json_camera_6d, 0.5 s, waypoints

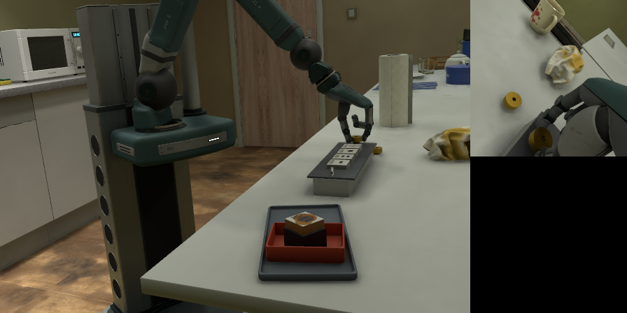R 298 -49 1169, 8 97 24, 96 -1 -28, 9, tips 7 31 125, 23 65 126, 6 45 69. Base. Camera 318, -8 -97 -24
{"arm": {"position": [0.298, -0.049, 1.169], "rotation": [0.269, -0.255, 0.929, 0.960, -0.006, -0.279], "gripper": 0.009, "thumb": [0.007, 0.031, 0.125], "index": [0.023, 0.065, 0.126], "middle": [0.006, 0.045, 0.069]}, "base": [0.000, 0.000, 0.000]}

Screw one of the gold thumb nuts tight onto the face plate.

{"arm": {"position": [0.298, -0.049, 1.169], "rotation": [0.271, -0.253, 0.929, 0.960, -0.005, -0.281], "gripper": 0.000, "thumb": [0.017, 0.034, 0.123], "index": [0.016, 0.061, 0.124], "middle": [0.006, 0.045, 0.069]}, "base": [0.000, 0.000, 0.000]}
